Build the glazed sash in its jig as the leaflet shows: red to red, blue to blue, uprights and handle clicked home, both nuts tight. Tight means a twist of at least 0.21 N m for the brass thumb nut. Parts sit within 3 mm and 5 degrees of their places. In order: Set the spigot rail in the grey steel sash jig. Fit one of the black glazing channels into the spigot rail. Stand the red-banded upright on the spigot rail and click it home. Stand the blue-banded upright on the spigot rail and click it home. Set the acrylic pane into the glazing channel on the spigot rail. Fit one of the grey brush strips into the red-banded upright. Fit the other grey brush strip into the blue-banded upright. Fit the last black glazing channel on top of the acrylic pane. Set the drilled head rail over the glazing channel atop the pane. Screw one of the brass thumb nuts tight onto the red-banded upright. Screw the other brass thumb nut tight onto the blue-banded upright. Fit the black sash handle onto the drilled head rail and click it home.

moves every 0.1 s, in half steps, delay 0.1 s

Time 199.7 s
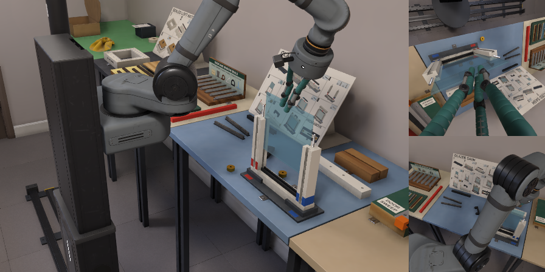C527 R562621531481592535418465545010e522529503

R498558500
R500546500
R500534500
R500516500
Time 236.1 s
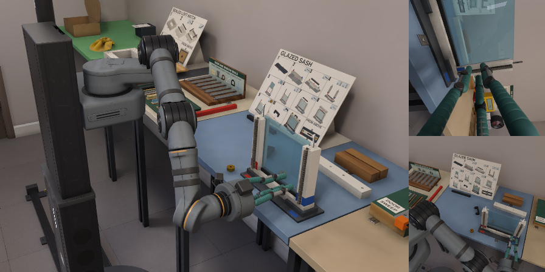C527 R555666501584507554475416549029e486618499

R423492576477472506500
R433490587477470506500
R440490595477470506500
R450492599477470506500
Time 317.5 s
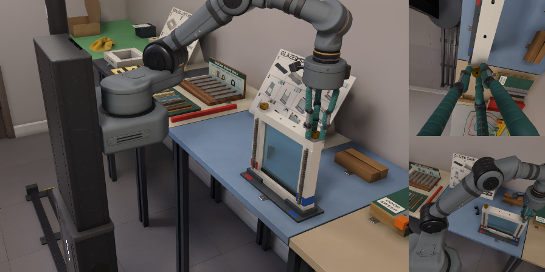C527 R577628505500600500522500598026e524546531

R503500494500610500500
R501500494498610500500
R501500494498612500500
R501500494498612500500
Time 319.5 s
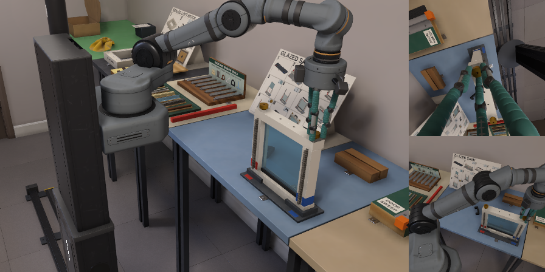C527 R577629505500600500444500417026e524559532

R501500496500454500508
R501500496500412500500
R500500500500392500500
R498500498498390500500
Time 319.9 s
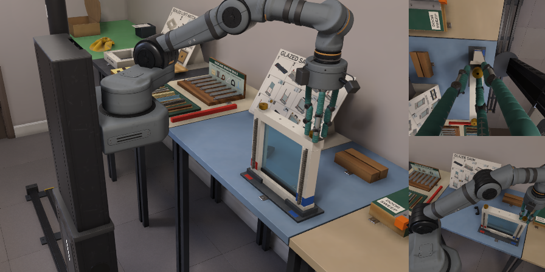C527 R577629505500600500484500401034e524557532

R500500500500390500500
R500500500500388500500e498490502
R500500500500388500500
R500500502500390500500
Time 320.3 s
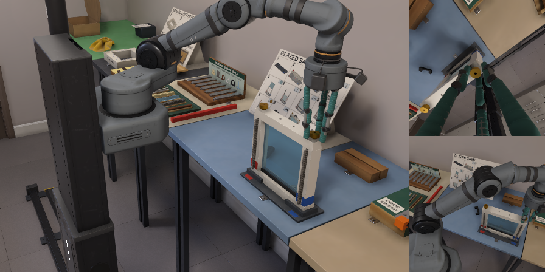C527 R577629505500600500562500422034e524554532

R500498500500390500500
R500500500502390500500
R500500498502390500500e496492499
R500500500500390500500
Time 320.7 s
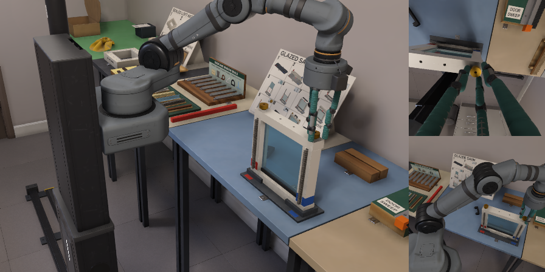C527 R577628505500600500600500493034e524550532

R500500500500390498500
R500500498500390500500
R500500498500390500500
R500500500500388500500
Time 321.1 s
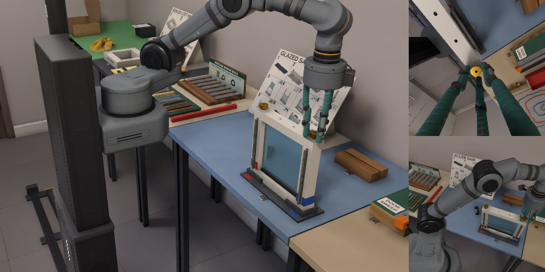C527 R577628505500600500572500569034e524548531

R500498500500388500500e500492498
R498498500500390500500
R500500500502390500500
R500500500502390500500
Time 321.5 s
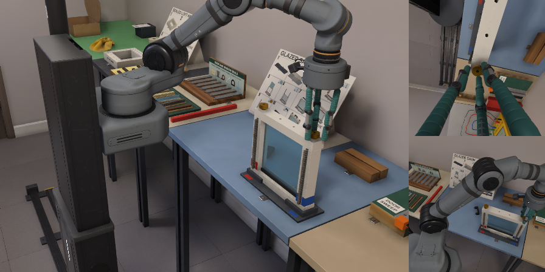C527 R577628505501600500497500600034e524546531

R500500498500390500500
R500500500500390500500
R498500500500388500500e502498498
R500500498500404500488
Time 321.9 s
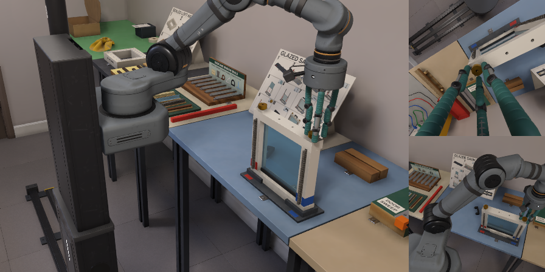C527 R577628505500600501424500565034e525543530

R501500496498482500500
R501500492498566500500
R501500492498604500500
R501500494498612500500
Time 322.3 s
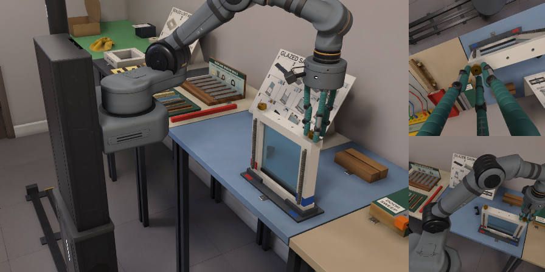C527 R577628505500600500427500568031e525543530

R501500496500614500500
R500500498500614500500e495512503
R500500500498612500500
R500500502498612500500
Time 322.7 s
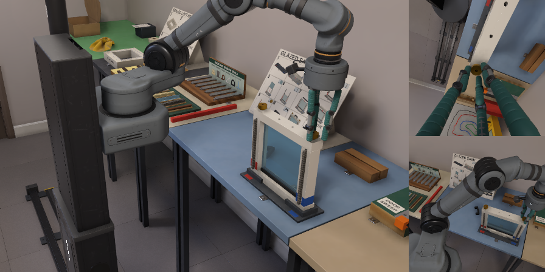C527 R577628504500600501503499600030e525545530

R500500502500610500500
R500500502500610500500e497514504
R499500504500612500500
R499498504500612500500
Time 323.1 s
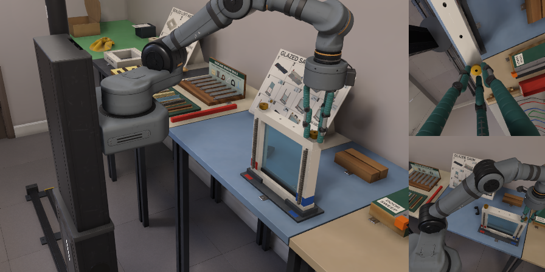C527 R577629504500600500576501565030e524548531

R502500502500610498500
R502500502500610500500e497516504
R502500500500612500500
R500500498498612500500
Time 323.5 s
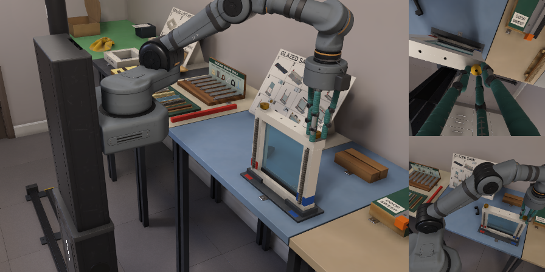C527 R577628505499600500599501488030e524550531

R501500496498610500500
R501500494500610500500e498518500
R501500492500612500500
R501500492498612500500
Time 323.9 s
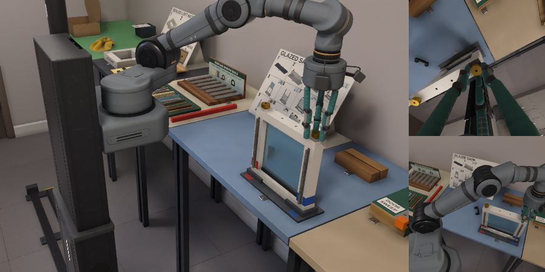C527 R576628505500600500558501419030e524553532

R501500494498612500500
R501500492498612500500
R503500492498612500500
R502500490498604502500e503520496
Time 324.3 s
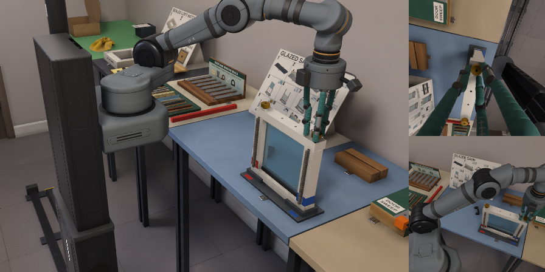C527 R576629506500600501478501402030e524556532

R502500490498564502500e505518497
R501500492498522500500
R499500492498504500500
hold
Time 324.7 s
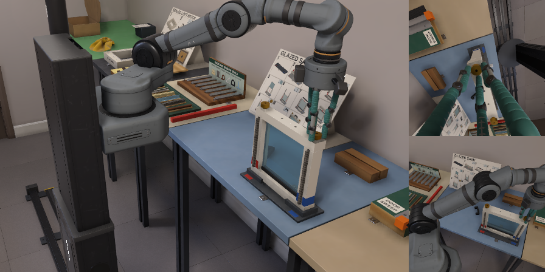C527 R577629506500600501442501418030e524559532

hold
R500500498500500500500
hold
hold
hold
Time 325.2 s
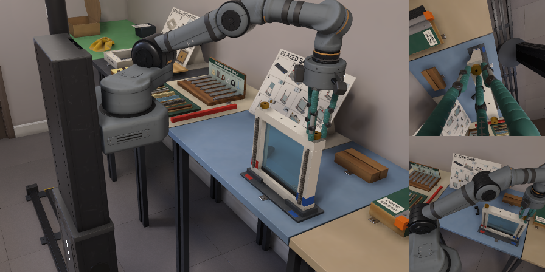C527 R576629506500600501442501419030e524559532

hold
R502500490498452500510
R502500488498406500504
R503500486498388500500
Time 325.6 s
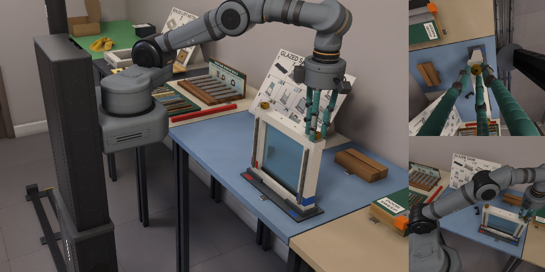C527 R576629506500600500462500408031e524559532

R502500488500386500500
R502500490500386498500
R503500494498386498500e500490500
R501500496498386500500
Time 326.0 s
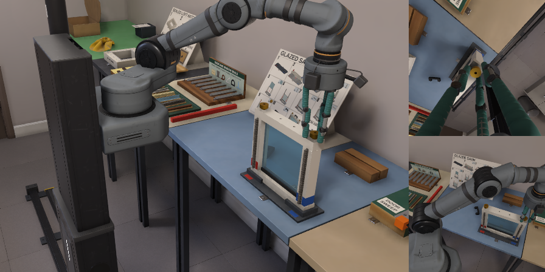C527 R577629504500600500543500410034e524554531

R500500502500388500500
R500500500500390500500
R500500498500390498500
R500500498500390500500
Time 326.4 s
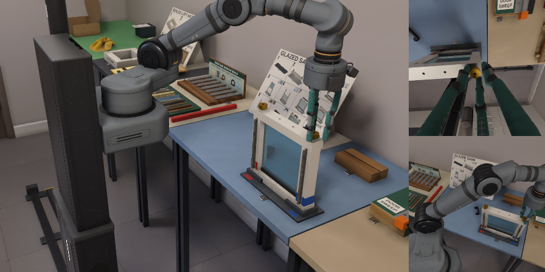C527 R577629504500600500596500472034e524552532

R498498498500390500500
R500498500500390500500e500496500
R500500498500390500500
R501500494500390500500
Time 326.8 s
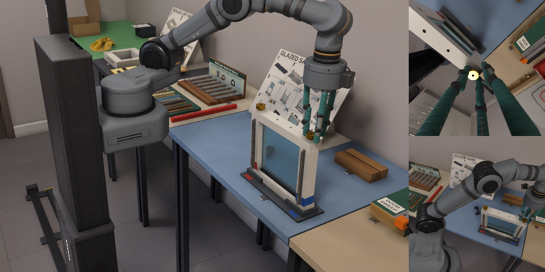C527 R577629505500600500586500552035e524549532

R502500490500390498500
R504500491500390498500
R503500492500388500500
R503500494500388500500
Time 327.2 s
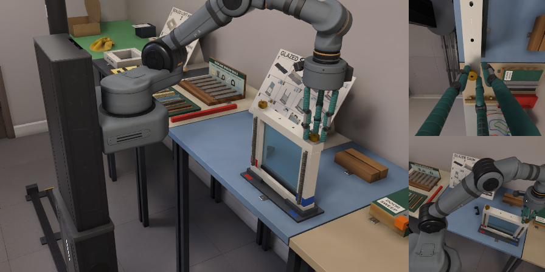C527 R577628505500600500520500598034e524546531

R500500498500390500500
R498500500500390500500e500496500
R498500500500390500500
R500500500500388500500
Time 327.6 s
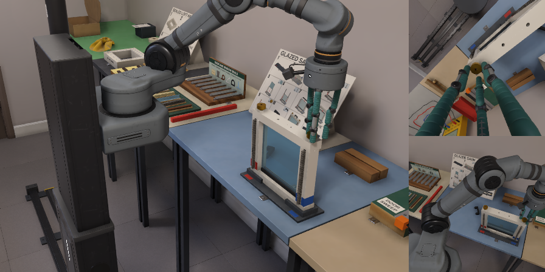C527 R577628504500600500441500581034e525544530

R502500498500404500487
R503500494500482500500
R501500492498566500500
R501500492498604500500
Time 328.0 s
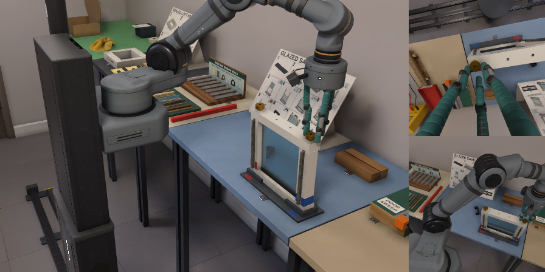C527 R577629505499600501416499554032e525543530

R501500494498612500500e495512503
R500500500500614500500
R497500504500612500500
R497500506498612500500
